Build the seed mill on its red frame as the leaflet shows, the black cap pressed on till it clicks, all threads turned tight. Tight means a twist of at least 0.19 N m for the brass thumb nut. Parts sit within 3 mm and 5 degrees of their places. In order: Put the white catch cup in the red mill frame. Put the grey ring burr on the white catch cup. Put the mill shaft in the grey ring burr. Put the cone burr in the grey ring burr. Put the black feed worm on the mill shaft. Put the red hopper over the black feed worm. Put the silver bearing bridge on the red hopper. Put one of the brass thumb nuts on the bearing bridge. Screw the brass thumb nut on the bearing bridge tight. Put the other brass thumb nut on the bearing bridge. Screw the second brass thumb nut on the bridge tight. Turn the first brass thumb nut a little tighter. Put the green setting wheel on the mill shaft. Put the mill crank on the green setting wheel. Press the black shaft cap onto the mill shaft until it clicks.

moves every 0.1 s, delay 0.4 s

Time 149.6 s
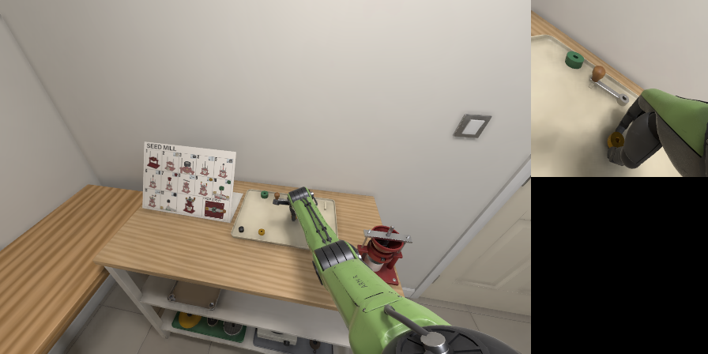C537 R533676412500600500522500598011t515528624i516564626m506543574r490540566e541613317

R499498500i502487496m500500497r500500497
R499490500500501500500m500500497r500500497
R499481500500502500500m500500497
R498472500500502500500m500500497r500500497
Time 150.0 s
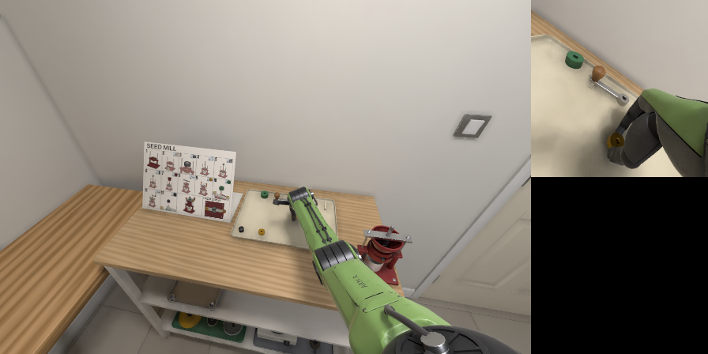C537 R533676412500600500522500598010t515528624i516562625m506544573r490540565e541613317

R496466499500502500500
R492459497m500500497r500501497
R489454494500501500500
R487452491
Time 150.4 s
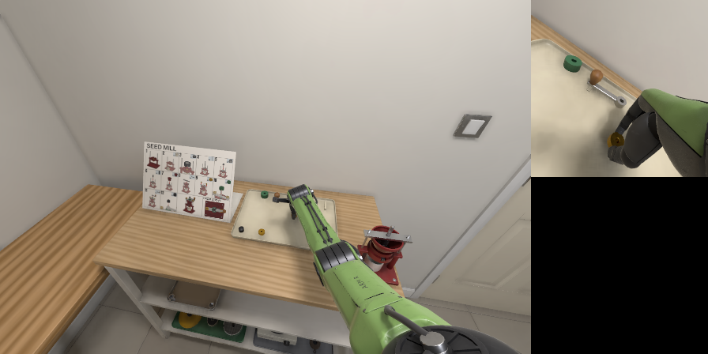C537 R532672412500600500524500597010t515529624i516562625m506544569r490540561e542614316

R487454488m500500497r500501498
R488459486
R490464485499500500500
R492469485m500501499r500501499
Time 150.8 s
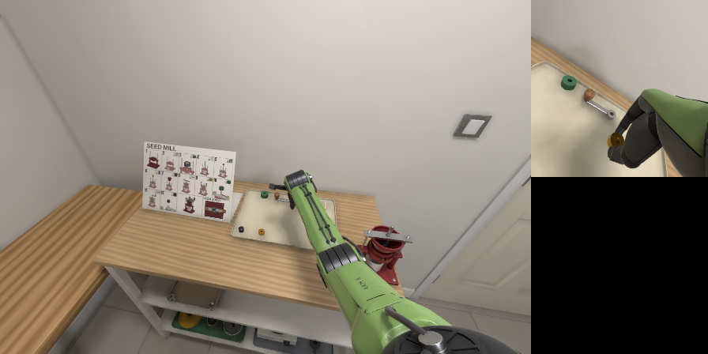C537 R529655411500600500526500597010t515529624i516562625m506544566r490541558e543614316

R493475487
R496486492
hold
hold
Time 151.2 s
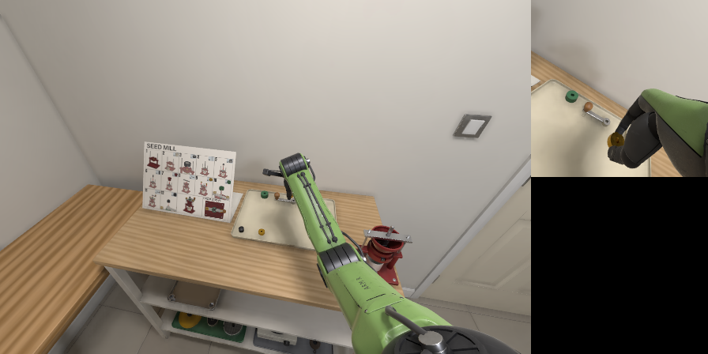C537 R525637405500600500526500597010t515529624i516562625m507544563r490542556e543614316

hold
hold
hold
R499499500
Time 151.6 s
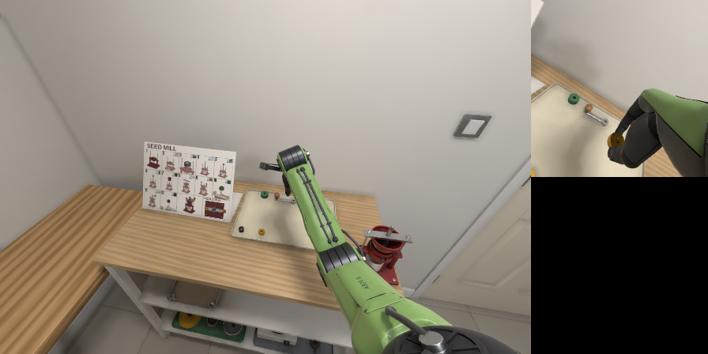C537 R523630401500600500526500597010t515529624i516562625m507545563r490543555e543614316

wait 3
B500500497
B500500489
B500500476
R501500500 B500500462
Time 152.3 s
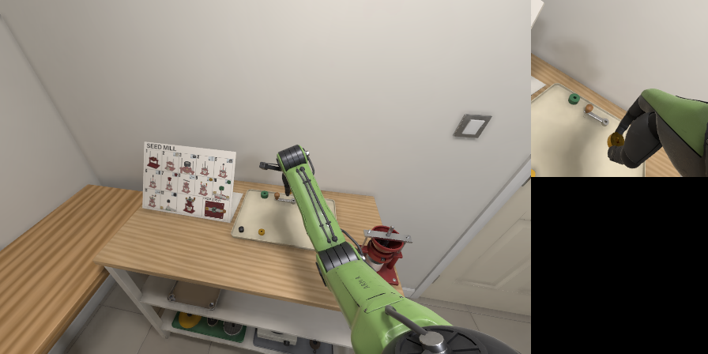C537 R523630402500600499526501597010t515529624i516562625m507545563r490543555e543614316

R502500500 B500500450
B500500441
R501499499 B500500433
B500500428
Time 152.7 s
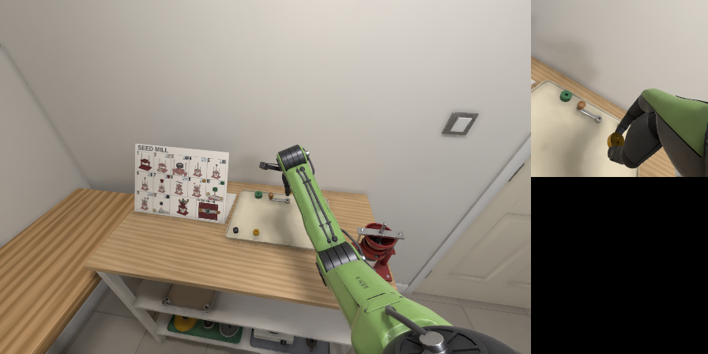C537 R523630402500600500526500597010t515529624i516562625m507545563r490543555e542614317

B500500425
R500500500 B500500423
B500500423
B500500428
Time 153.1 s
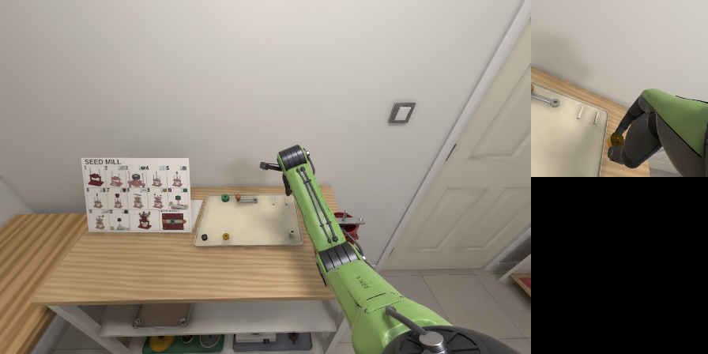C537 R523630402500600500526500597010t515529624i516562625m507545563r490543555e541614317

B500500433
B500500441
B500500450
B500500461
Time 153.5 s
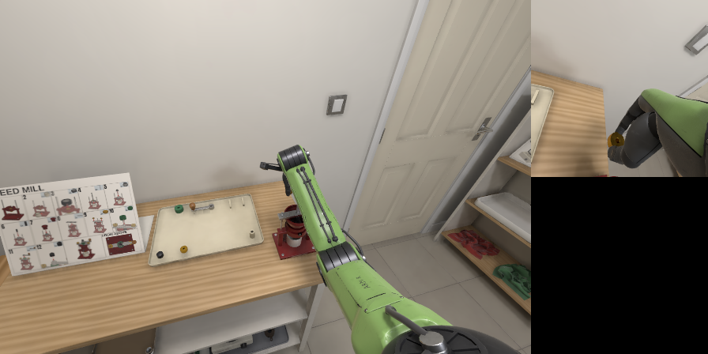C537 R523631402500600499526500597010t515529624i516562625m507545563r490543555e540614317

B500500474
R499500500 B500500487
R498500500
R498499500
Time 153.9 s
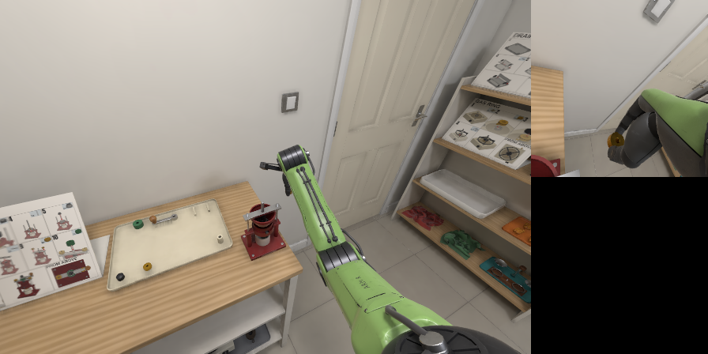C537 R523630402500600500526500597010t515529624i516562625m507545563r490543555e541614317

hold
hold
R498499498500499500500
R487494492500495500500
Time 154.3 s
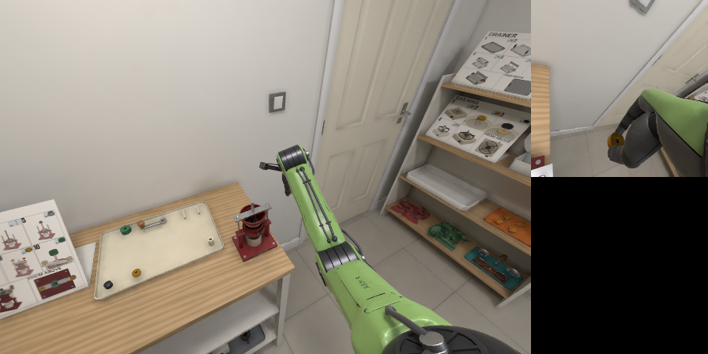C537 R523631402500600500526500597010t515529624i516562625m507545563r490543555e543614316

R474489485500491500500
R468486480500489500500
R469487479500489500500
R473492480500489500500
